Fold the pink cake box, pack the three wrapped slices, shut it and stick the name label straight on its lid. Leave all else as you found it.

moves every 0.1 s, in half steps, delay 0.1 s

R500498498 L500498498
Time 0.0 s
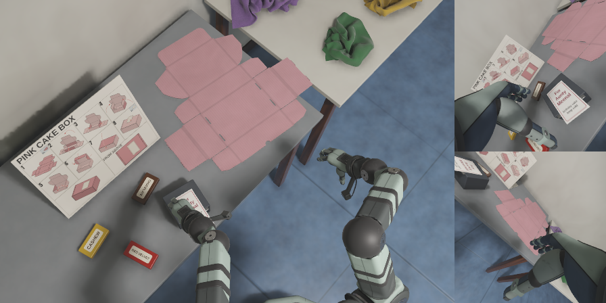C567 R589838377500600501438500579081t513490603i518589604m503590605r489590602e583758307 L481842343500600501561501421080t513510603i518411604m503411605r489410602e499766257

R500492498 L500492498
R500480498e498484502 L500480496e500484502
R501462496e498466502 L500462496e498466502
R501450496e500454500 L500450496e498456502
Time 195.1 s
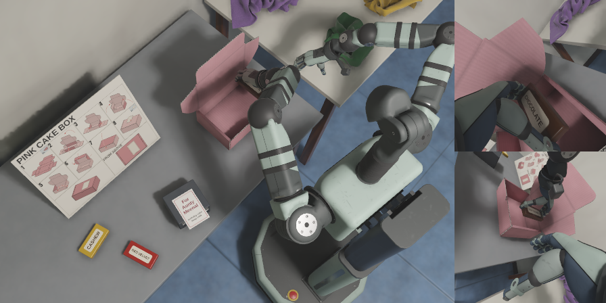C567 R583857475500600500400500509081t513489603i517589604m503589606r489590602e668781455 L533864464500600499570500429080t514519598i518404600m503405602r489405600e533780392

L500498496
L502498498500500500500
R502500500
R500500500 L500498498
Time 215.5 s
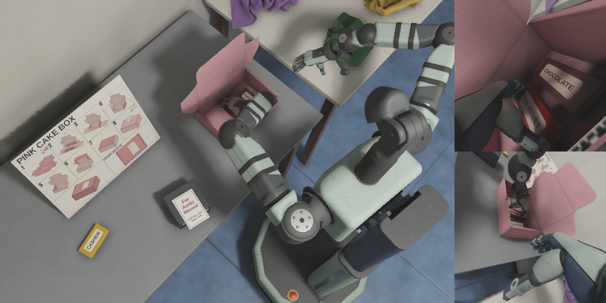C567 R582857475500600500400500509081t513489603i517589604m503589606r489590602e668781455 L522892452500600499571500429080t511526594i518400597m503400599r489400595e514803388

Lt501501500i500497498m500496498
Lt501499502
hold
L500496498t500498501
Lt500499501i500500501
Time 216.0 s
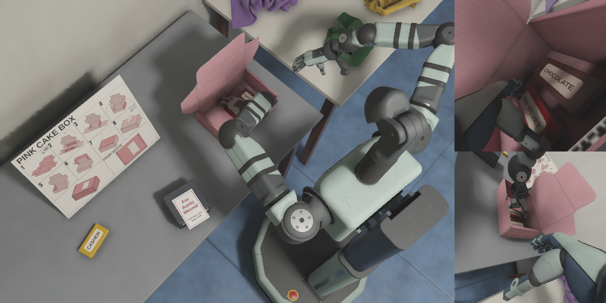C567 R582857475500600500400500509081t513489603i517589604m503589606r489590602e668781455 L522892452500600500571500429080t513527593i518395594m503394595r489395592e514803388

L500492498
L500488496
L500478496
L500468496
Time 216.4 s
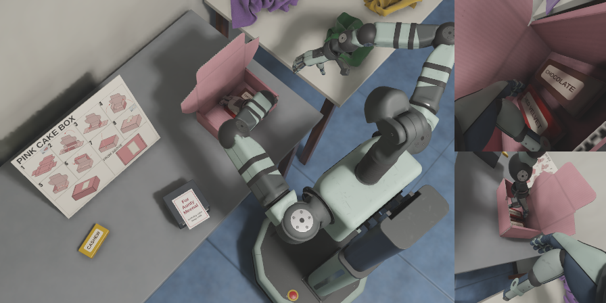C567 R582857475500600500400500509081t513489603i517589604m503589606r489590602e668781455 L522891452500600500570500429080t512526594i518395595m503394595r489395592e514801388

L500452498
L500438498
L500426498
L500420498
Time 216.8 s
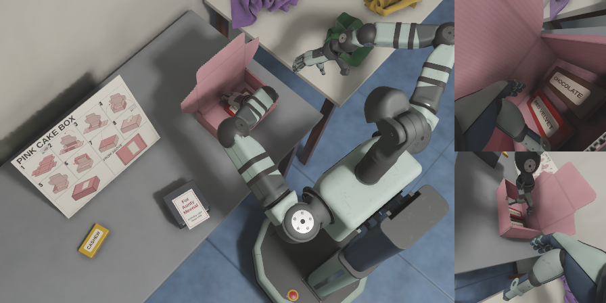C567 R582857475500600500400500509081t513489603i518589604m503589606r489590602e668781455 L522880452500600500571500429080t512526594i518395595m503394595r489395592e513793386

L500422498
L500432498e499468488
L500456498
L500480498
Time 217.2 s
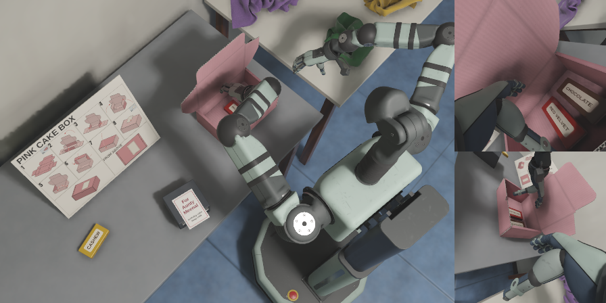C567 R583857475500600500400500509081t513489603i517589604m503589606r489590602e668781455 L522865452500600500570500429080t512526594i518395595m503394595r489395592e513785383

hold
L500498498
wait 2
L500500496
L497500494
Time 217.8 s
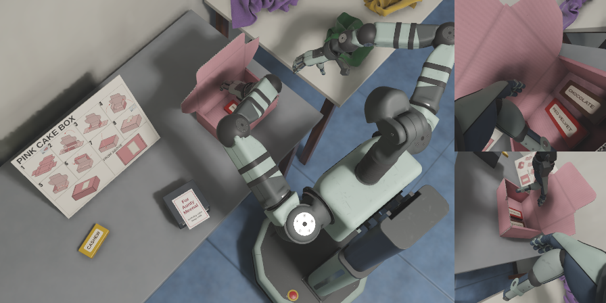C567 R582857475500600500400500509081t513489603i517589604m503589606r489590602e668781455 L522864452500600500570500429080t512526594i518395595m503394595r489395592e513785383

hold
hold
R497498492 L495498491500504500500
R490500471500504500500 L472492451500526500500t500503497i500497497m500497497r500496497
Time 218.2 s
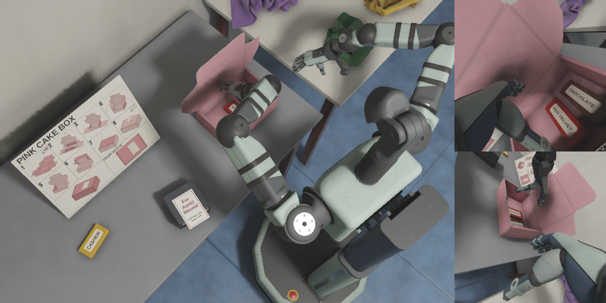C567 R582857475500600500400500509081t513489603i517589604m503589606r489590602e668781455 L521864452500600500570500428080t512526594i518395595m503394595r489395592e512785382

R482502450500508500500 L448486408500548500500t500505495i500495495m500495495r500494495
R482500456 L437484383500560498500m500495496
L438484379500562496500e394512330
L441484384500564498500
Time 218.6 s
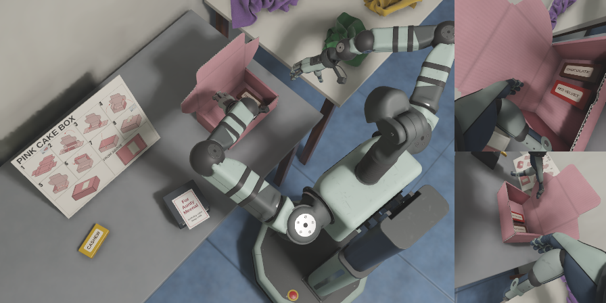C567 R579857468500600500401500512081t513489603i517589604m503589606r489590602e667780455 L510861430500600499537500407080t512531589i518390590m503389591r489389587e491783353

L442484388500564498500
L439482387500564498500
L444484392500558498500
L465490430502538498500
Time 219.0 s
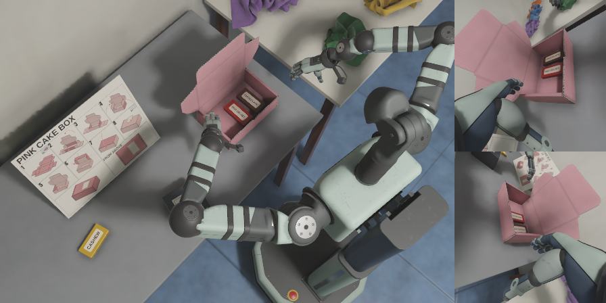C567 R580857468500600500401500512081t513489603i517589604m503589606r489590602e667780455 L498858407500600500494500400080t512531589i518390590m503389591r489389587e484790317

L487496473
hold
hold
hold
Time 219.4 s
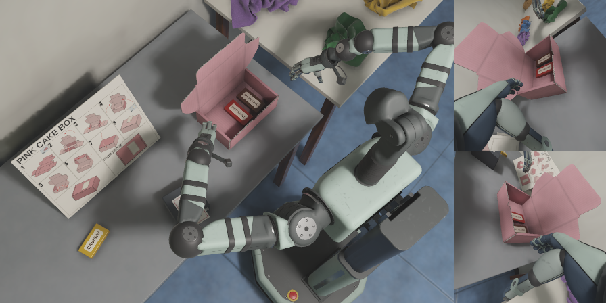C567 R580857468500600500401500512081t513489603i517589604m503589606r489590602e667780455 L496858404500600500487500401080t512531589i518390590m503389591r489389587e485791313

hold
hold
R500498496
hold
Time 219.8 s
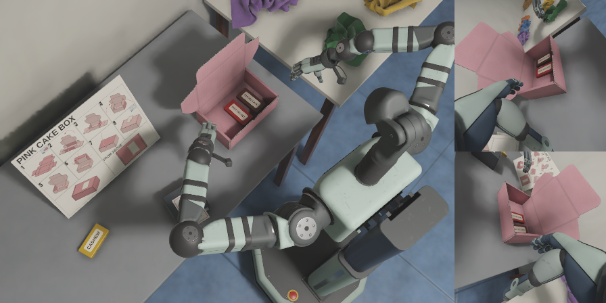C567 R580857468500600500401500512081t513489603i517589604m503589606r489590602e667780455 L496858404500600500487500401080t512531589i518390590m503389591r489389587e485791313

R502498498
hold
R502498498
B501503501
B504512505
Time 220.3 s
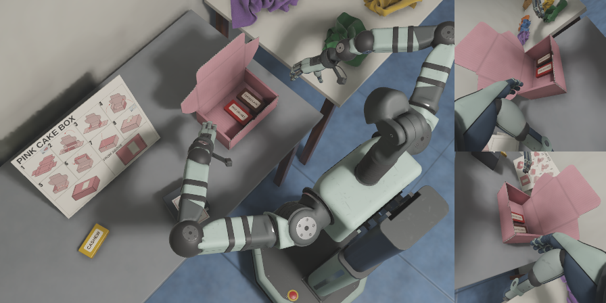C567 R580857468500600500401500512081t513489603i517589604m503589606r489590602e667780455 L496858404500600500487500401080t512531589i518390590m503389591r489389587e484791313

B509525511
L493502495500502500500 B513538517
B517549522
B519557526
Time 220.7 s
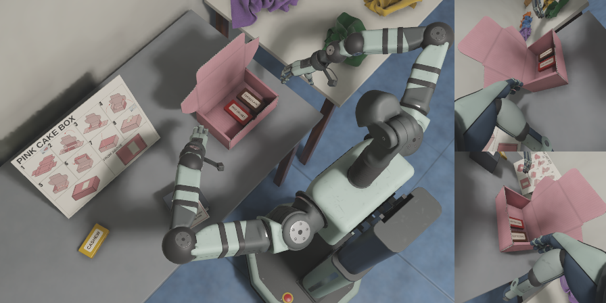C567 R564857463500600500400500509081t513489603i517589604m503589606r489590602e647780452 L483857396500600500490500400080t512531589i518390590m503389591r489389587e472791303

B520560527
B520560527
B519557525
B517550523
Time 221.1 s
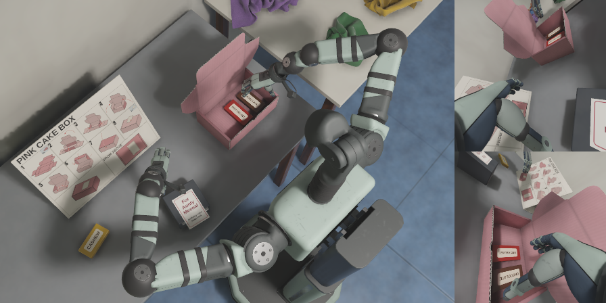C567 R529857450500600500400500501081t513489603i517589604m503589606r489590602e614780446 L454858376500600500498500400080t512531589i518390590m503389591r489389587e450791283

B514541519
L506496501 B510530514
B505516507
hold
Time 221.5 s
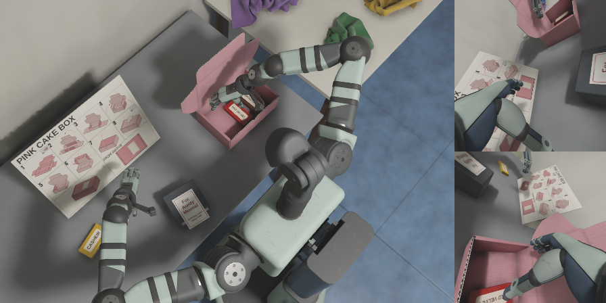C567 R508857439501600500400501496081t513489603i517589604m503589606r489590602e597780441 L436858362500600500503500400080t512531589i518390590m503389591r489389587e440791272

hold
hold
hold
hold
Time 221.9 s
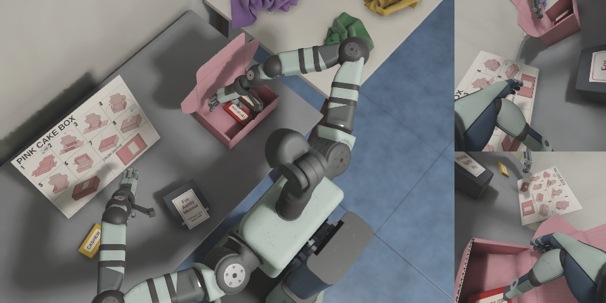C567 R509857440500600500400500496081t513489603i517589604m503589606r489590602e597780441 L438857363500600500503500400080t512531589i518390590m503389591r489389587e440791272

hold
hold
hold
hold
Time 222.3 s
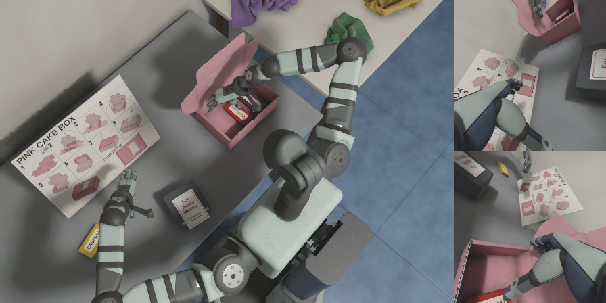C567 R508857440500600500400500496081t513489603i517589604m503589606r489590602e597780441 L437858363500600500503500400080t512531589i518390590m503389591r489389587e440791272

hold
L466504470500514500500
L431510444500530500500
L412512428502536500500
